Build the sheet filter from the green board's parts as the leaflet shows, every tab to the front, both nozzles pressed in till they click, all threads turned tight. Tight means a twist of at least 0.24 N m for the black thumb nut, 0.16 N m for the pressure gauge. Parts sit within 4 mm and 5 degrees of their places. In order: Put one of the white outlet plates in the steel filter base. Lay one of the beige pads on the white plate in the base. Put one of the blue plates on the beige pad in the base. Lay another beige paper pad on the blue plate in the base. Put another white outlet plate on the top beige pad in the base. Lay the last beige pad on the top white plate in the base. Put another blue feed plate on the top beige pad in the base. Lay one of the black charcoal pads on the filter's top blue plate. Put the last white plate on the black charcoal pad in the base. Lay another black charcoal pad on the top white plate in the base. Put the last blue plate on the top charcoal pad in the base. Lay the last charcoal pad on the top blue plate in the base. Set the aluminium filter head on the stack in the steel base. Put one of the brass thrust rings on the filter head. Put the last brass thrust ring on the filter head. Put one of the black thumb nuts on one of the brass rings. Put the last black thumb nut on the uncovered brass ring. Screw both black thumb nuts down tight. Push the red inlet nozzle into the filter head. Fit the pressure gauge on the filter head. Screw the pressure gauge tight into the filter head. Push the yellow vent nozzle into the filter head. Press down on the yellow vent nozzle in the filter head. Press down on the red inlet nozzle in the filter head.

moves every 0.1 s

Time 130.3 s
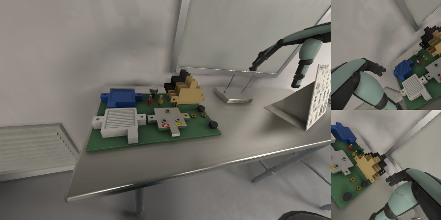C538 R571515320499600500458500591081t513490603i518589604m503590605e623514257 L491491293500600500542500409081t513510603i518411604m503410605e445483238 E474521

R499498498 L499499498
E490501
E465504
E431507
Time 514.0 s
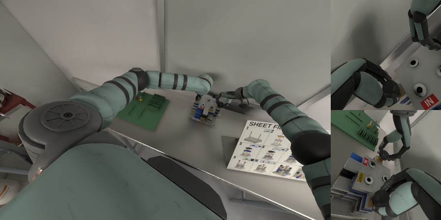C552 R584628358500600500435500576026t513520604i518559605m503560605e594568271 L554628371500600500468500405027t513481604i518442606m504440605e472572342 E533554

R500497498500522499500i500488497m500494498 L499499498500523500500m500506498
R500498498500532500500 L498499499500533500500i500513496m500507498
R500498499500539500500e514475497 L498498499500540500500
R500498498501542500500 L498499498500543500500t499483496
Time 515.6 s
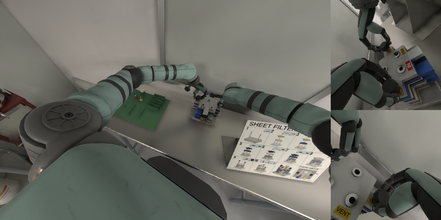C552 R584628358501600500544500590031t513518605i519562606m503563605e598555272 L553628372499600501400499496031t514482605i519439606m503438605e464569344 E533554

R500499497500455501500i499504500m500502500 L501498497500454499500t500505500i499495500m500497500
R500499497500456501500 L502498498499456499500i499497500
R500498498500457501500 L501498499500456499500t499501500
R501497499501458502500t500502500i499499500e493533497 L501498500501456500500t499497500i500501500
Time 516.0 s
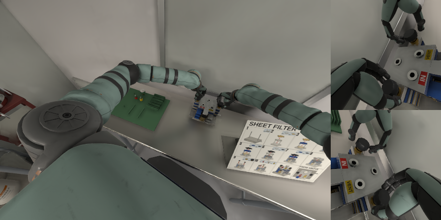C552 R584628358501600499479501598038t512514604i518565606m503565605e602560268 L553628371500600499425500434039t513487605i518435606m503435605e464566345 E533554

R500498499501461502500t501506500i500494500m500495500 L501498500501460500500t499494500i500506500m500505500
R500499498501466501500i500494500 L500498499501465500500
R499499498501478501500t500505500i500494500 L499499499501476501500t500494500i500506500m500505500
R498499497500491500500t500504500i500499500m500495500 L499498500500490501500t500494500i500506500m500505500
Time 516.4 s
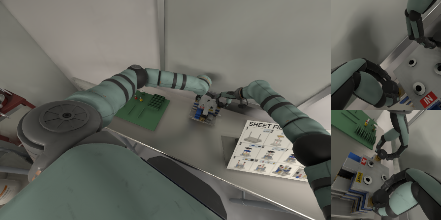C552 R585628358500600500436500577029t513519605i518561606m503560605e594569271 L554628371501600500466501406029t512482605i518440606m503439605e471569343 E533554

Rt500499500 L499498499t500499500i500506500m501500500
Rt500504499i500495499m501499500 Lt501495498i500503499m500501499
R499498498500508500500t501510498i499491498m501498499 L499499498501508500500t501488497i499506498m500503499
R499498498500520500500t501517496i499488497m501496498 L499499498500520500500t502481495i499510497m500506498
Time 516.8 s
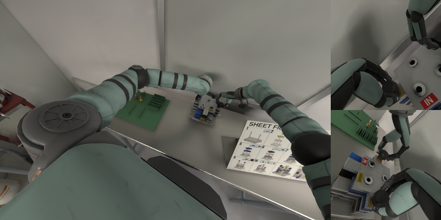C552 R584628358500600500439500579027t512519604i518559605m503560605e595569270 L554628371500600500463501407027t513481605i518442606m503440605e471569343 E533554

R500498498500531499500t502518495i499489497m500495498 L499498498500531501500t501484496
R500498498500539499500t502515496 L498498499500540500500t500483495i500511497
R500499498501543500500t503516495i499488497m500494498e508471503 L498499499499545500500t500483495i500512496m501506498
R500499499501543500500 L498499499500546500500
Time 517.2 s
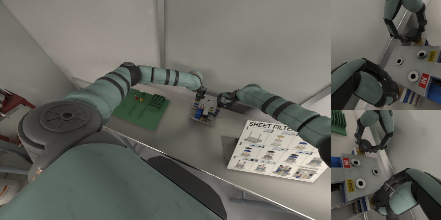C552 R584628358500600499489501599026t513521604i518559605m503560605e603560267 L553629371499600500419499441025t514479604i518442605m503440605e464567345 E533554

R500498499501544500500 L498498500500546500500
R500498499501545499500 L499498501500546500500
R500498499501544499500 L500498500500545499500
R500498499500538499500 L500498499499540499500
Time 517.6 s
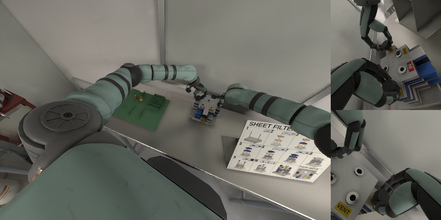C552 R584628358500600500552500585025t514522604i518560606m503560605e596556273 L553628371499600501400499507025t515479604i519442605m504441605e466569344 E533554

R501498499500530499500t500510498i500491498m500496499 L500498499499531499500t499488497i499508498m500504499
R501498498500517500500t500503500i500497500m500499500 L500498499500518499500t500496500i500502500m500501500
R500498498500503500500t500500499i500501500m500501500 L501498499500504500500t500501500i500499500m500499500
R500498498500488500500t500499500i499502500m500502500 L501498499500487501500t500501500i500499500m500499500
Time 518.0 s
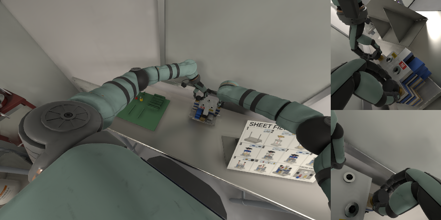C552 R584628358500600500573500568028t513520604i518560606m503560605e591558276 L553628371500600500406500534027t516481605i519441605m504440605e473571342 E533554

R500498497500474500500i500503500m500502500e517495492 L500498499500472501500t499501500i500498500m500498500
R500498497499463500500t500498500i500503500m500503500 L500498498501462500500t499502500i500498500m500497500
R500499497499457500500t500496500i500504500m500504500 L500498498501456500500t499505500i500495500m500495500
R501499497500456501500t499495500 L501498496500455499500t499505500i499495500m500497500
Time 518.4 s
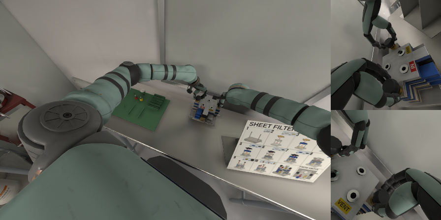C552 R584629358501600499531501595033t514518604i518564606m503563605e600556271 L553628372499600501402499481033t514483605i519438605m504437605e464565345 E533554

R501498498500456501500 L501499497499456499500i499497500m500498500e500500500
R501498498500457501500 L501498499500456499500t499501500
R500497499501458501500m501500500 L501498500501456499500
R500498499501460502500t500505500i500494499m501495500 L501498500501459500500t499493500i500505500m500505500
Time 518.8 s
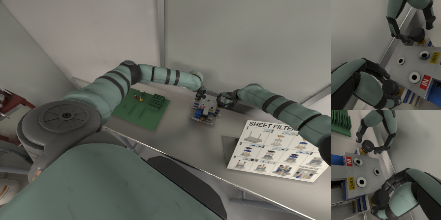C552 R585628358501600499467501594039t513514604i518565606m503565605e602563267 L553628372500600500434500425039t513486605i518435605m504435605e465566345 E533554

R500499498500465502500 L500498499501464500500t499494500
R499499497501475501500i500494500 L500498499501474500500t500494500i500505500
R498498498501488500500t500504500i500501500m500495500 L499498499500487501500t500494500i500505500m500505500
Rt500504500i500501500m500498500 L499498499500496501500t500499500i500505500m500505500
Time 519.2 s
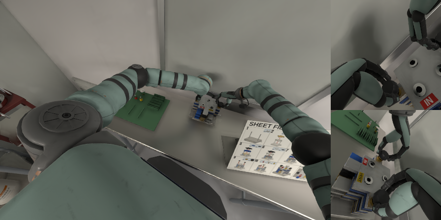C552 R584628358500600500435500576029t513518604i518561605m504560605e594568271 L554628371501600500467500405029t513481605i518440605m504440605e472569343 E533554

R499498497t500502500i500498500m499500500 Li500503500m499500500
Rt500509498i500493499m500498499 Lt501492498i499504499m500502499
Rt501515496i499488498m500495498 Lt501484496i499507498m500503498
R499498498500506499500t501514496i499490497 L499499498500506500500t502479494i499511497m500506498
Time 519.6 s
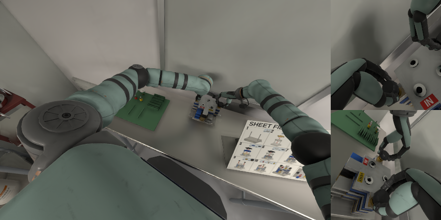C552 R584628358500600500435500576027t513521604i518559605m503560605e594568271 L554628372500600500468500405026t513480605i518442605m504441605e472569343 E533554

R499498499500517499500t501511497i499492498 L499498498500518500500
R500498499500528500500 L499498499500529500500m500507498
R500498498500536500500t501513497i500491498m500495499e518477493 L499499499500537500500i500512497
R500498498501541500500t501515497i500490498m501494499 L499499499500542500500t500482495
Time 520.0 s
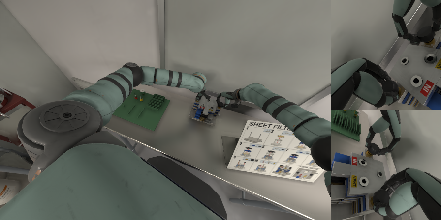C552 R584628358501600499468501595026t513521604i518559605m503560605e602563267 L554628371500600500434500425025t514479605i518442605m503441605e466567345 E533554

R500498498501542500500t502516496i499488498 L498499499499544500500
R500498499500542500500i499488497m501493498 L498499499500544500500
R500498499500544500500 L499498500500545500500
R500498499500545499500 L499498501500546500500
